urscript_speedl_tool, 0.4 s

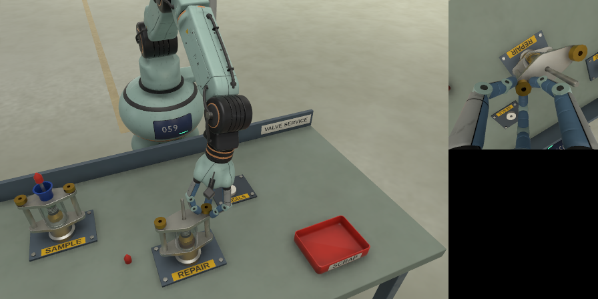R -42 601 553, -20 98 -9, -78 -10 62, 25, tips 0 -20 147, 17 10 148, -18 11 147. Base. Camera 1566, 0 61 79, 100 0 0

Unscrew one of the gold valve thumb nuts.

speedl(in_tool([0.001, 0.000, -0.001, -0.01, 0.00, -1.98]), a=5)
rq_move(239)
set_thumb([0.000, 0.013, -0.005])
set_index([-0.014, -0.010, -0.005])
set_middle([0.016, -0.008, -0.007])
set_base([0.000, 0.000, 0.000])
